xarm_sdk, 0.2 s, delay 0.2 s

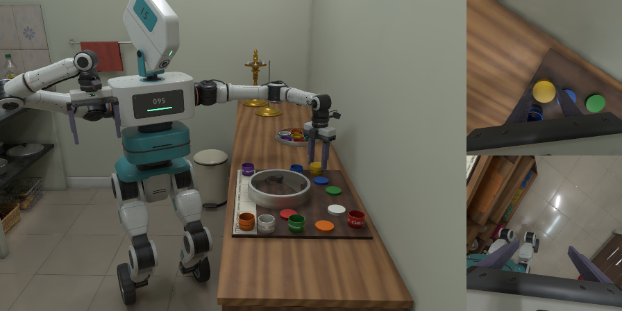R 299 -262 1024, 0 0 -100, 0 -100 0, 128. L 440 560 817, 1 0 -100, 98 21 1, 58. Base. Camera 1688 -390 1491, -84 38 -38, 42 91 -1
right.set_servo_cartesian([299.0, -262.5, 1024.0, -179.8, -0.2, -0.1])
right.set_gripper_position(850)
left.set_servo_cartesian([439.7, 560.2, 817.2, 179.6, -0.2, 102.3])
left.set_gripper_position(384)
base.move(0.0, 0.0, 0.0)

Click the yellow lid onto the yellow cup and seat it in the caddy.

right.set_servo_cartesian([300.5, -260.8, 1024.2, -179.9, -0.1, -0.1])
left.set_servo_cartesian([423.1, 567.3, 837.9, 179.9, 0.0, 102.2])
left.set_gripper_position(319)
